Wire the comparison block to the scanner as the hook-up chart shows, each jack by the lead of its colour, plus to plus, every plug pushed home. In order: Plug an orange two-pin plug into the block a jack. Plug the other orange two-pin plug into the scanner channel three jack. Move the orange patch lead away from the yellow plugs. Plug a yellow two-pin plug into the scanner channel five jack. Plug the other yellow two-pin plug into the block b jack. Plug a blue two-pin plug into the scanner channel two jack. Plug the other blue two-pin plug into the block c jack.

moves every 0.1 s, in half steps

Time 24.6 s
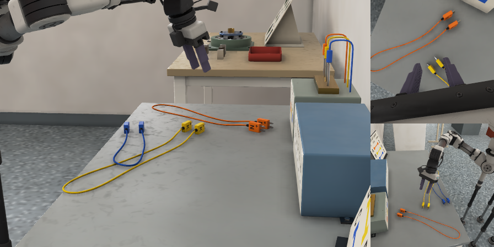C516 R511572620534592519549500413044e430521542

R559530502505570487500e531498528
R557530502502568487500e541510533
R557532502502568487500e548510543
R557532502499570487500e550498554
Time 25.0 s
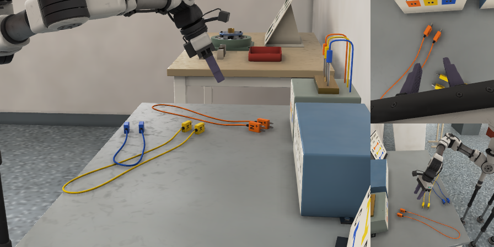C516 R523578620546589501501501400044e438523549

R555530501498570489500
R555530501496570487500
R557532499495570488500
R562536502493564490500
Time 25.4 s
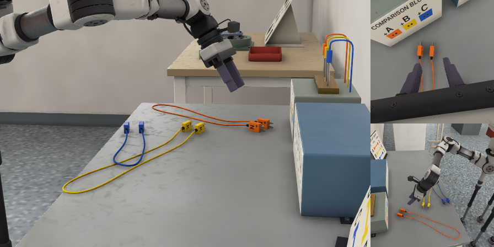C516 R535585620547585475453500412044e450523564

R572544507493554490500
R568544508495536494500
R553536508497516497500
R532520503499504499500
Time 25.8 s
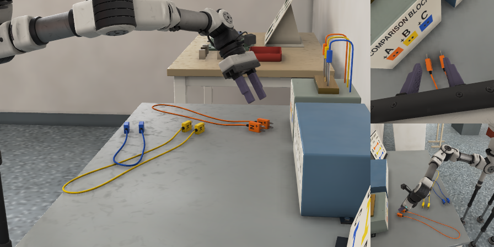C516 R548593622543583463435500424044e460530580

hold
hold
hold
R500502497499500501500
R495518486490500509500
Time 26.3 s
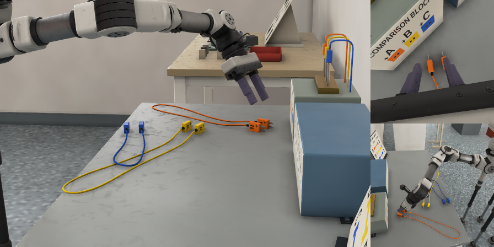C516 R549594622543583463435500424044e461531581

R491534476481500515500
R491548478478498518500
R492550488482498516500
R495534494490500509500
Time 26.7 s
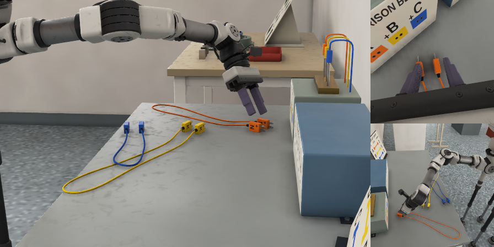C516 R547603618534581453437482425044e463536586

hold
hold
hold
R507502507
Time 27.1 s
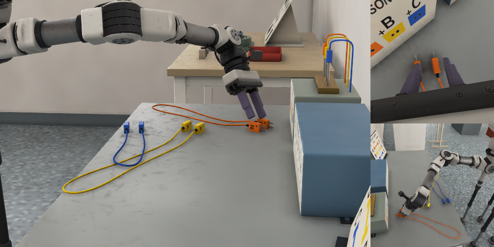C516 R547604618533581451437480425044e463536587

R514502515
R516504520
R515504519
R513508518500500500503
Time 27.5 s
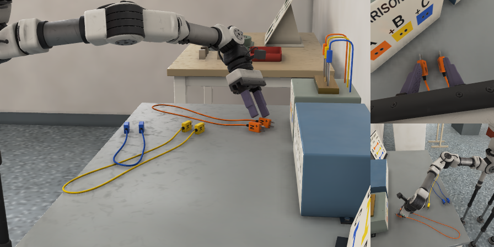C516 R550604621533581451436480425043e465538592

R512512516
R515516519509498495500
R515520522516498488500
R512526516521500481500
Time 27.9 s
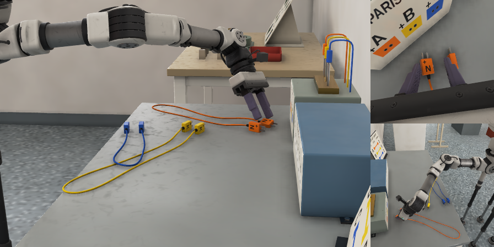C516 R553606625536582456436487424046e465540593

R507532513519500482500
R503524506515500489500
hold
hold
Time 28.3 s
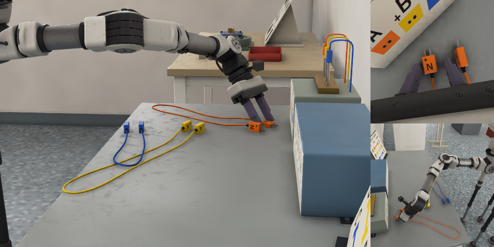C516 R554611626543583464435500424046e464542588

hold
R500500500500500500460
R500500500500500500460
R500500500500500500460
hold
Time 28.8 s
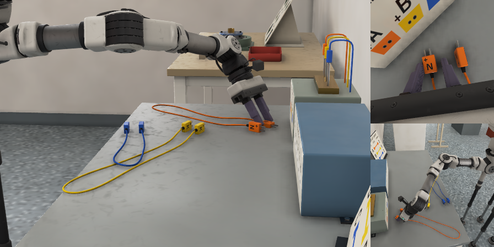C516 R554611627543583464435501424028e464542588

R500500500500500500465
hold
R500496500
R500478500
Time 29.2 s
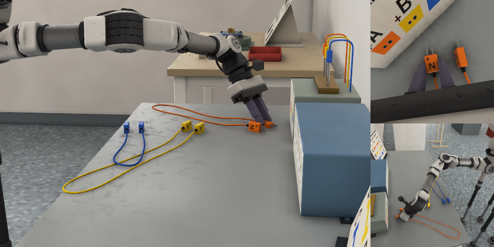C516 R554610627543583464435500424024e464542588

R500458500500496500500
R503448503499474499500
R504450507499450499500
R504454513499434499500
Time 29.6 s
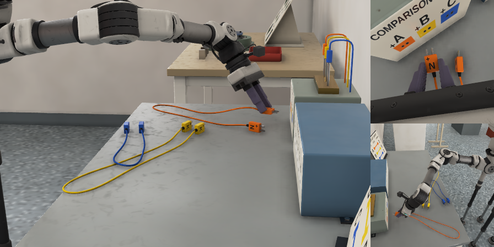C516 R554600628552582474456500410024e462536582

R501460521499432499500
R499476528499450499500
R502498528500472500500
R511520520500488500500
